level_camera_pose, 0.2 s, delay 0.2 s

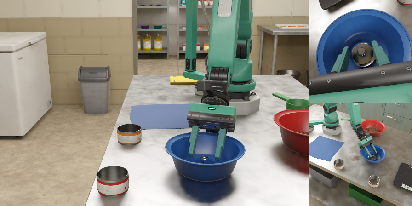R 114 373 802, -25 64 -72, -94 0 33, 50. Camera 413, 0 30 95, 100 1 0
R528593451475564428406500533050

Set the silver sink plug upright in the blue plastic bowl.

R530572455474560425406500533050
